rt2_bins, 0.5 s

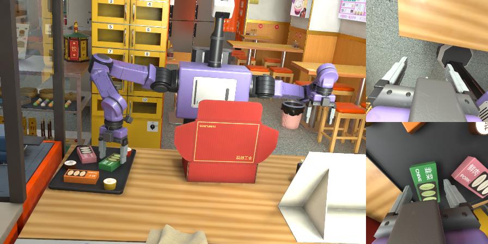R 479 -412 37, -1 0 -100, -40 -92 1, 80. L 247 460 164, 0 1 -100, 0 -100 -1, 94. Base. Camera 1809 -247 650, -94 7 -32, 4 100 8

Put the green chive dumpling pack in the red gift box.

0 128 128 124 128 128 128 38 128 128 128 128 128 128 1 128 128 128
